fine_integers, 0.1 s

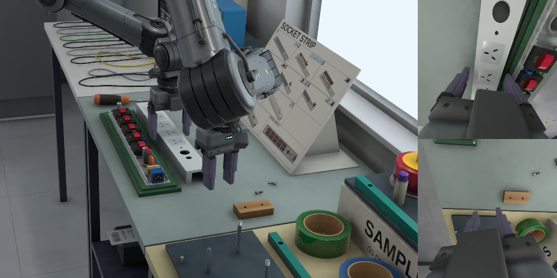R 179 -220 107, 0 0 -100, 98 22 0, 39. L 190 153 39, 0 0 -100, -100 -3 0, 80. Base. Camera -280 -1317 786, 33 83 -44, 94 -34 5
17912,-22008,10693,19607,24545,72,3854,18959,15294,3916,-22492,21887,-5,7963,0,0,0

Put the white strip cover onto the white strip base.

17878,-22013,10685,19613,24552,67,3854,19003,15359,2986,-22494,21893,-34,7963,-7,-4,2
